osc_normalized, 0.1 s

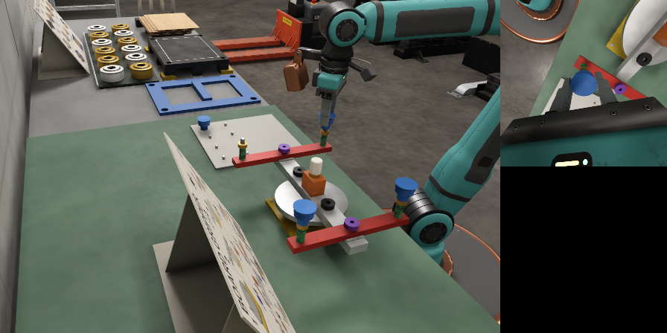R 387 -91 167, 0 0 -100, 72 70 0, 40. Base. Camera 942 715 632, -34 -77 -54, -92 38 4

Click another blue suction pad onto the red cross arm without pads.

[0.000, 0.000, -0.012, 0.000, 0.000, 0.000, 0.47, 0.000, 0.000, 0.000]
